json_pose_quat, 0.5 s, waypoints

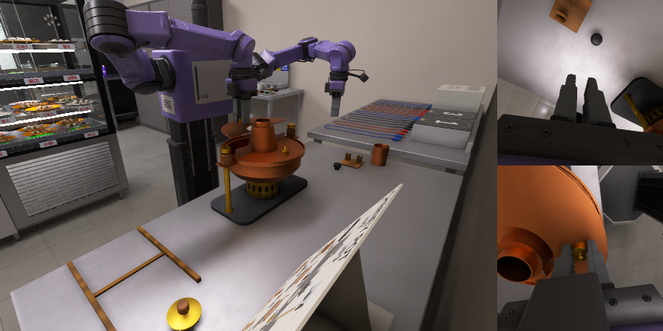R 334 -48 251, 0 0 -100, -100 -10 0, 21. L 431 340 222, 1 0 -100, 46 -89 0, 14. Base. Camera 970 -562 455, -70 59 -41, 65 76 -2
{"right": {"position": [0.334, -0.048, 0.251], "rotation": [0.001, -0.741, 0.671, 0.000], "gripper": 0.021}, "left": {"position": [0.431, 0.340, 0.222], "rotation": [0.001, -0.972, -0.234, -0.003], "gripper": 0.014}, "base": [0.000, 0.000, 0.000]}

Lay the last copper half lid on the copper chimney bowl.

{"right": {"position": [0.331, -0.048, 0.229], "rotation": [0.001, -0.741, 0.672, -0.001], "gripper": 0.000}, "left": {"position": [0.430, 0.340, 0.222]}}
